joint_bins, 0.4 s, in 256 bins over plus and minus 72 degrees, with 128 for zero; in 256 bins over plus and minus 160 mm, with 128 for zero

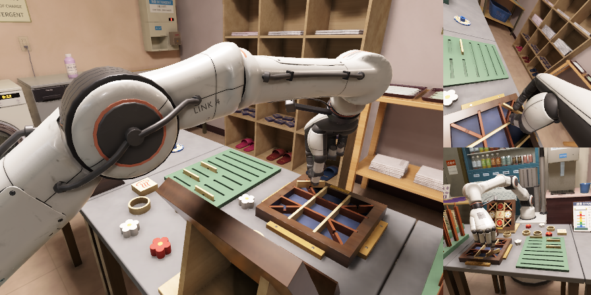R joints 13 48 47 6 78 -81, 822 -70 73, -6 -5 -100, 78 62 -8, 1, tips 21 50 177, 22 83 178, 9 62 104, -14 57 89, -30 54 81. Torso joints 303. Base. Camera 237 -324 416, 64 65 -40, 71 -71 -2

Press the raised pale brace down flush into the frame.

128 128 133 130 123 127 2 128 128 128 128 128 128 128 128 129 128 128 130 128 128 129 128 128 128 128
